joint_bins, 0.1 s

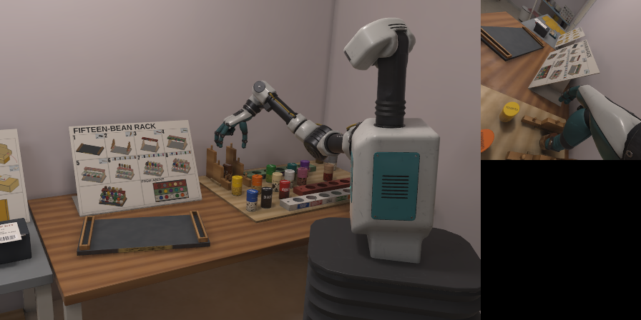R joints 50 62 69 79 -92 -43, 498 -587 178, 10 2 -99, 86 50 10, 81, tips 15 -2 124, 23 92 126, 6 96 125, -10 40 67, -21 39 60. Torso joints 290. Base. Camera 168 1067 612, 17 -94 -28, -98 -19 4

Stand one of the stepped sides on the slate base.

133 122 123 115 131 115 163 128 131 128 127 123 128 128 124 128 128 128 128 128 128 128 128 128 128 128
